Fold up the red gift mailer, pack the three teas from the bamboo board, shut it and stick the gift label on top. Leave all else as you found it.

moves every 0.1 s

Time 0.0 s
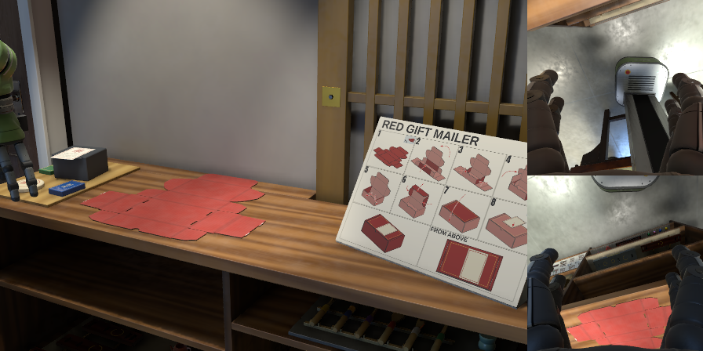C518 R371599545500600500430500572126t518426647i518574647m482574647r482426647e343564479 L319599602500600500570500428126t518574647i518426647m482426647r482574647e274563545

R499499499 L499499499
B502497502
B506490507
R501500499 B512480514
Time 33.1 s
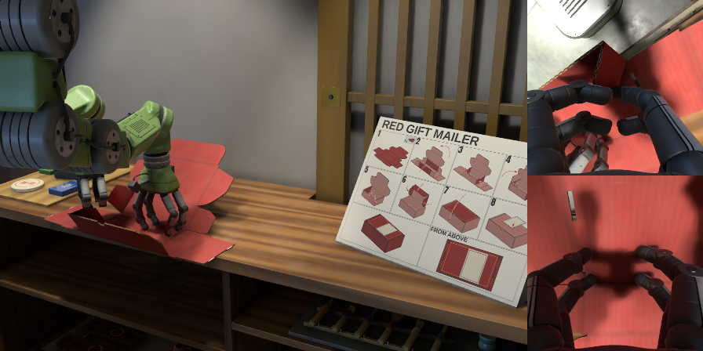C518 R439640587500600502414499551051t518467647i518534647m482533646r482468647e424570511 L397631590503599486460514591000t500500647i518489608m482489608r482511608e346580542

Ri500506502 L462488520498500497500
L464492512
L480497505
L495499501t500499500
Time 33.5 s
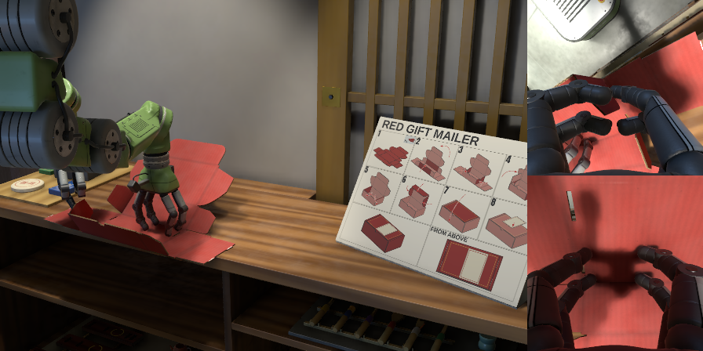C518 R439640587500600502414499551051t518466647i518534647m482533646r482467647e424570511 L386628595506599485461516591000t500501647i518489608m482489608r482511608e341579541

Ri500506502r500497500
hold
hold
L491503504491495496500
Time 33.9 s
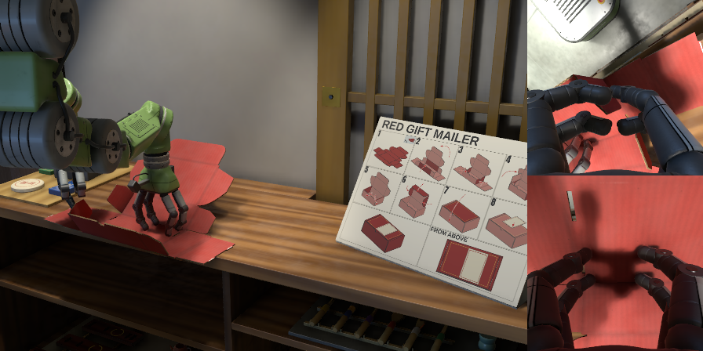C518 R439640587500600502414499551051t518467647i518534647m482533646r482466647e424570511 L386628594506598483460518590000t500500647i518489608m482489608r482511608e341579541

Rt500501500i500505502 L481505507482489491500
L477505507479486488500
L477505506481485488500
L477507505486484487500
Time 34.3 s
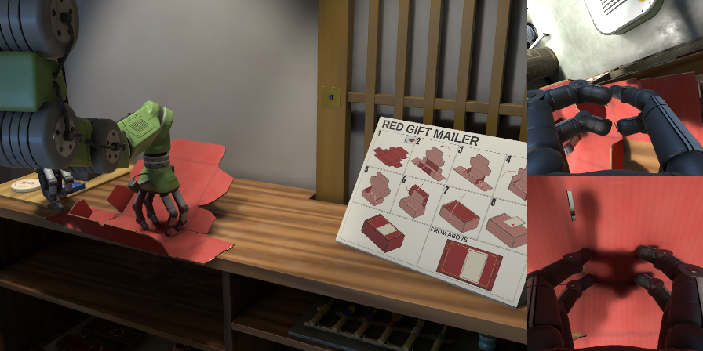C518 R439640587500600502414499551052t518466647i518534646m482533646r482466646e424570511 L376630597528587460449549571000t500500647i518489608m482489608r482511608e338575548

Rr500499501 L478510504491482486500
Ri500504503 L479512502495480485500
Rr500500501 L480513501499479485500
L481514500501477485500
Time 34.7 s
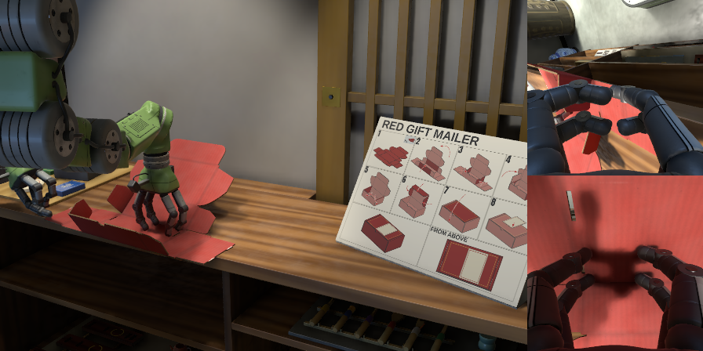C518 R439640587500600502414499551051t518466647i518533647m482533646r482465647e424570511 L368634598558575468444565551000t500500647i518489608m482489608r482511608e331579543

L482515500502477485500
L485521502503477485500
Ri500504502r500501500 L490527504503478485500
Rt500502500 L498528509503483488500
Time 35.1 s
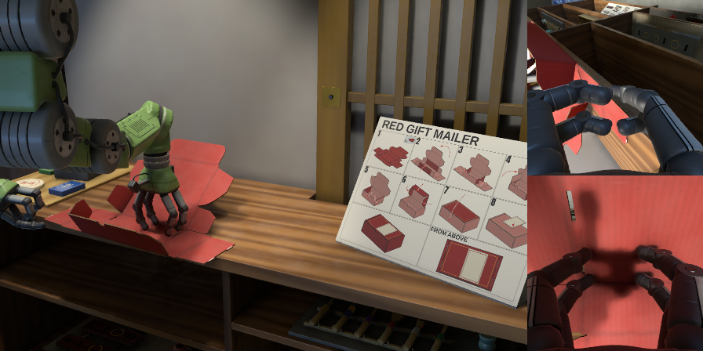C518 R439640587500600502414499551051t518466647i518534647m482533646r482466647e424570511 L362643600580559494446577535000t500500647i518489608m482489608r482511608e329586532

Rr500502500 L505523514503488492500
L510508518501494497500
L512492518499500500500
L510477512497505503500
